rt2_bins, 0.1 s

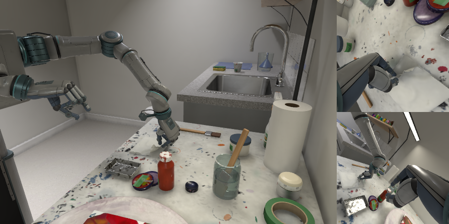R 422 81 251, 36 35 -86, 61 61 51, 9, tips 15 28 122, 15 67 123, 6 37 87, -9 32 78, -19 32 71. L 523 366 24, -51 23 -83, -86 -2 51, 0, tips 14 -38 122, 17 -56 121, 7 -34 79, -8 -30 71, -17 -31 64. Camera 916 -322 476, -43 82 -37, 89 46 -2

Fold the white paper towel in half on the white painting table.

0 128 128 128 128 128 128 230 128 128 128 128 128 128 128 128 128 128 128 128 128 128 128 128 128 128 128 128 128 242 128 128 128 128 128 128 128 128 129 128 128 128 128 128 128
